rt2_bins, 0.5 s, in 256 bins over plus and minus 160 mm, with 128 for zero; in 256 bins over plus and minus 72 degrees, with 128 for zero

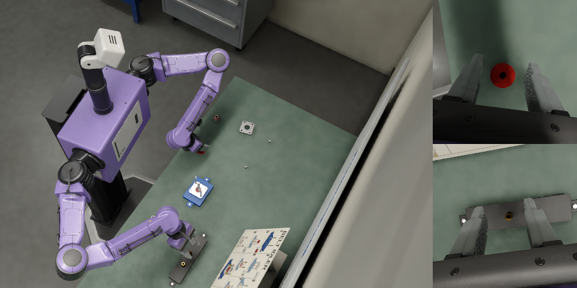R 491 -249 110, 45 -6 -89, -13 -99 0, 48. L 335 204 65, 26 51 -82, 89 -46 0, 54. Base. Camera 706 -690 1775, -16 47 -87, 92 38 4

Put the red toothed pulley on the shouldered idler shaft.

0 128 128 128 128 128 128 124 129 128 100 128 128 128 107 128 128 128
